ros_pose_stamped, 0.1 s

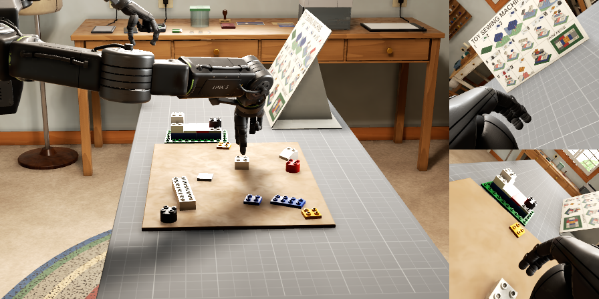R 582 -230 64, 0 0 -100, 29 96 0, 54, tips 13 5 105, 20 72 105, 6 72 105, -9 34 55, -19 34 49. L 483 339 203, 0 0 -100, -100 1 0, 44, tips 13 -11 104, 20 -67 105, 5 -67 105, -9 -34 55, -18 -32 50. Base. Camera 75 -1644 565, 30 90 -32, 95 -31 0
right_pose: {position: {x: 0.5824, y: -0.2305, z: 0.0637}, orientation: {x: -0.145, y: -0.989, z: -0.001, w: 0.000}}
right_gripper: {position: 0.0543}
right_thumb: {thumb_x: 0.0126, thumb_y: 0.0055, thumb_z: 0.1046}
right_index: {index_x: 0.0198, index_y: 0.0724, index_z: 0.1055}
right_middle: {middle_x: 0.0059, middle_y: 0.0723, middle_z: 0.1048}
right_ring: {ring_x: -0.0086, ring_y: 0.0339, ring_z: 0.0552}
right_little: {little_x: -0.0186, little_y: 0.0338, little_z: 0.0491}
left_pose: {position: {x: 0.4831, y: 0.3391, z: 0.2027}, orientation: {x: 0.705, y: -0.709, z: 0.001, w: 0.002}}
left_gripper: {position: 0.0437}
left_thumb: {thumb_x: 0.0132, thumb_y: -0.0109, thumb_z: 0.1042}
left_index: {index_x: 0.0202, index_y: -0.0671, index_z: 0.1055}
left_middle: {middle_x: 0.0054, middle_y: -0.0673, middle_z: 0.1051}
left_ring: {ring_x: -0.0086, ring_y: -0.0341, ring_z: 0.0553}
left_little: {little_x: -0.0179, little_y: -0.0324, little_z: 0.0496}
base: {forward: 0.0000, left: 0.0000, turn_left: 0.000}

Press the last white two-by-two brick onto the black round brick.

right_pose: {position: {x: 0.5818, y: -0.2288, z: 0.0630}, orientation: {x: -0.146, y: -0.989, z: -0.001, w: 0.000}}
right_gripper: {position: 0.0541}
right_thumb: {thumb_x: 0.0127, thumb_y: 0.0060, thumb_z: 0.1046}
right_middle: {middle_x: 0.0059, middle_y: 0.0725, middle_z: 0.1048}
right_ring: {ring_x: -0.0088, ring_y: 0.0340, ring_z: 0.0546}
right_little: {little_x: -0.0185, little_y: 0.0338, little_z: 0.0492}
left_gripper: {position: 0.0438}
left_thumb: {thumb_x: 0.0131, thumb_y: -0.0111, thumb_z: 0.1042}
left_index: {index_x: 0.0201, index_y: -0.0675, index_z: 0.1055}
left_middle: {middle_x: 0.0054, middle_y: -0.0674, middle_z: 0.1051}
left_ring: {ring_x: -0.0087, ring_y: -0.0342, ring_z: 0.0549}
left_little: {little_x: -0.0176, little_y: -0.0325, little_z: 0.0490}
base: {forward: -0.0001, left: 0.0000, turn_left: 0.000}
